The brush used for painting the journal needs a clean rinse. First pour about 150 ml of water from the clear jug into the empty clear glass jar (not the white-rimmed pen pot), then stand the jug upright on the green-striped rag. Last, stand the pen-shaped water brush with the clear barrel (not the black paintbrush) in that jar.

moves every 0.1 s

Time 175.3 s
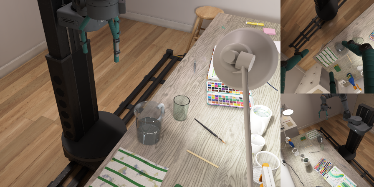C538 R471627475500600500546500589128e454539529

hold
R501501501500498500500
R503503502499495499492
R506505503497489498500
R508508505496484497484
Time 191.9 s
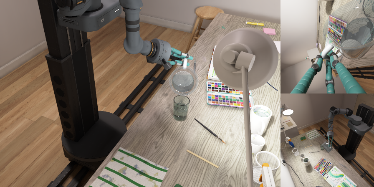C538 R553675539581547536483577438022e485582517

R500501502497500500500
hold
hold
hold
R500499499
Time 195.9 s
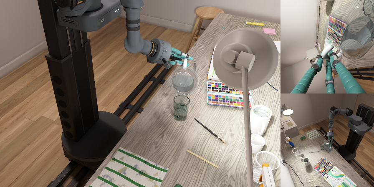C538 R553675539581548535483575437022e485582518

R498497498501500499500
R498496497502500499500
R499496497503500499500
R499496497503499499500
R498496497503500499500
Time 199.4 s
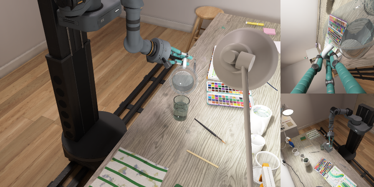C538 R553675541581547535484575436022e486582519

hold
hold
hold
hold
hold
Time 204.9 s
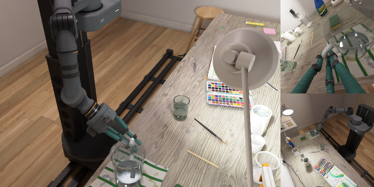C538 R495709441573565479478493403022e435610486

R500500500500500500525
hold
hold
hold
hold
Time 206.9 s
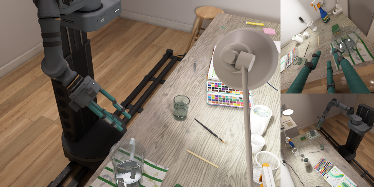C538 R483681445573566479478493403048e425583492

hold
B500504500
B500514500
B500529500
B500543500
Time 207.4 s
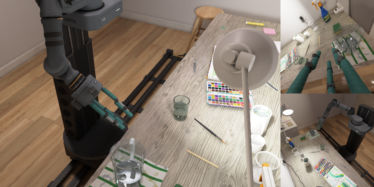C538 R485682449573565480478494403048e427583497

B500552500
B500556500
B500556500
B500551500
B500541499
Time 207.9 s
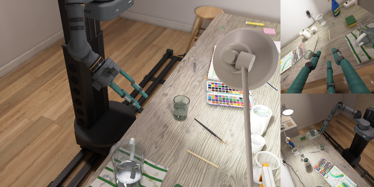C538 R500681477573565479478493403048e441583524

B500528499
B500513500
hold
hold
hold
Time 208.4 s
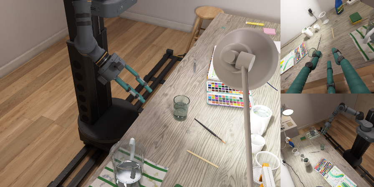C538 R503681483573565479478493403048e445583530

hold
hold
hold
hold
R503501504502501501500
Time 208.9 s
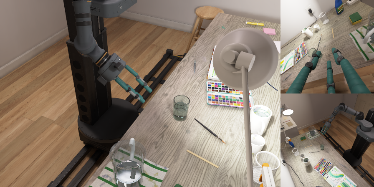C538 R503681483573565479478493403048e445583530

R507502510503503501497
R513504518506505502500
R517505525509507503496
R523506532511509504500
R526508538513511505500
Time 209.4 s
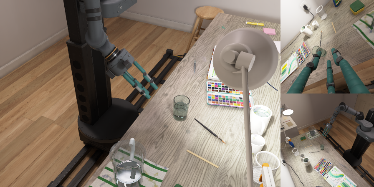C538 R511684494567571480467505406043e454578534

R529509543514513506500
R530509544514514506500
R530509545513514506500
R530509545513514506500
R530509545513515507500
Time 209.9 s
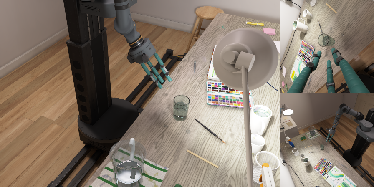C538 R527689518554583484442522422043e476571546

R530509544513516507500
R530510544512516507500
R530509544511516507500
R530508545510516507500
R530508544509516507500
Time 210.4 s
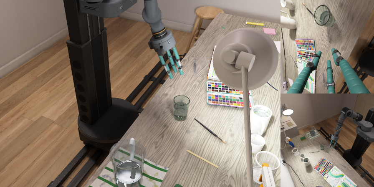C538 R543693543537592489418527450043e499569561

R530509544509516507500
R529509545508517507500
R530509544508518508500
R529508545507517508500
R529508545506517508500e529514529
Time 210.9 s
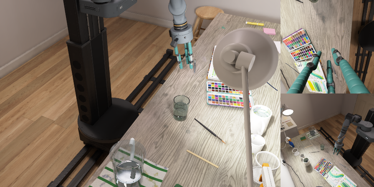C538 R559698567520598494403519484043e519573578

R529509545506518508500
R527510542505517507500
R525512538504515507500
R521515532504513506500
R517518525503510504500
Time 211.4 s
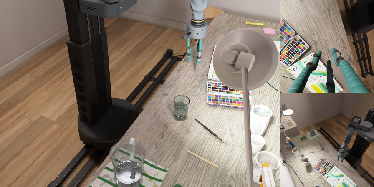C538 R574705589504600499401504515043e536583591

R511518516502507503500
R506517509501504501500
R503514503
R501510501
R500504500500500500500
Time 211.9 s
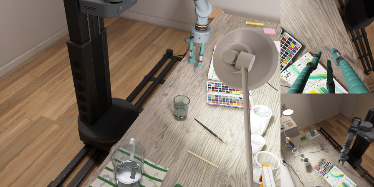C538 R577713594501600500403501523043e542591594

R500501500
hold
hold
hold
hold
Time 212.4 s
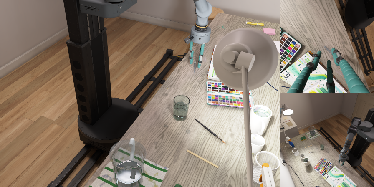C538 R577713594501600500403500523043e542592594

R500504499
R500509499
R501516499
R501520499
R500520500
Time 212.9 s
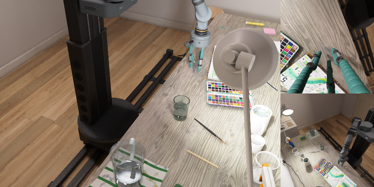C538 R577720594500600500403500523043e544597594

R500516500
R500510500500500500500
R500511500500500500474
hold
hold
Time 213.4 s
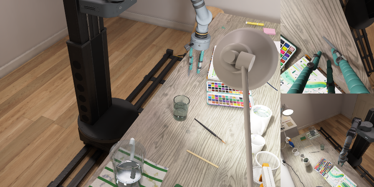C538 R577723594498600501403498523040e545600594

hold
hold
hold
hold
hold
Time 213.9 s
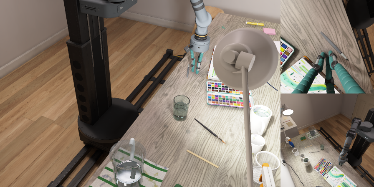C538 R577725594500600500403500523017e545602594

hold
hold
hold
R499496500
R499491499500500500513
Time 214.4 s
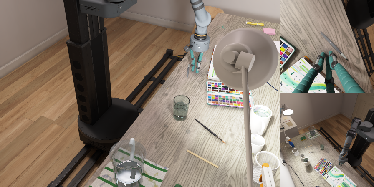C538 R577724594500600500403500523017e545601594

R497485497
R494482495500501500524e491484496
R489483489e486485491
R483488484500501501500
R481497481500501501500
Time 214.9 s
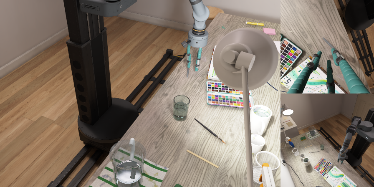C538 R572716589500600500403500524041e539593590

R481506482500502501500
R487511487
R492515493
R498516497
R500515499
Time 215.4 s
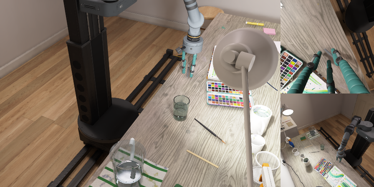C538 R566722583499600500403499526041e538597586

R500511500
R500506500
hold
hold
R500500500500500500476
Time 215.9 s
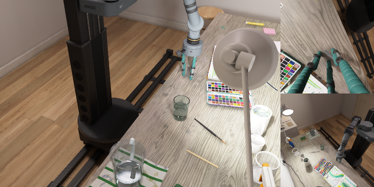C538 R566725583499600500403499526041e538600586

hold
hold
hold
hold
hold
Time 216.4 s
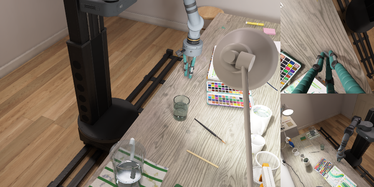C538 R566725583499600500403499526019e538600586

hold
hold
R500496500
R500492499499500500500
R499487496498500500500
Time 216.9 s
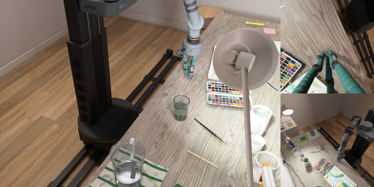C538 R566724583499600499403499526018e538598586

R498482491497500500500
R495477484495500501500
R494472478493500502500
R492470471490501503500
R491469465488501503500
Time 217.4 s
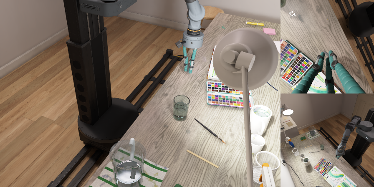C538 R563710573497599488403501526018e534587585

R490469460486500504500
R489470458485500504500
R489470458484501504500
R489471457483501504500e490494499
R489471456483500504500
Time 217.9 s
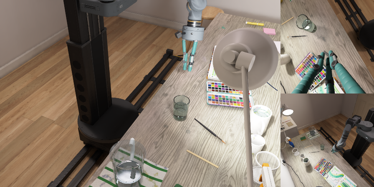C538 R557693550491592462404502526018e528579583

R488472455482500504500
R488473455481500504500
R489474455481501505500
R488476454480501505500
R488478454479500505500
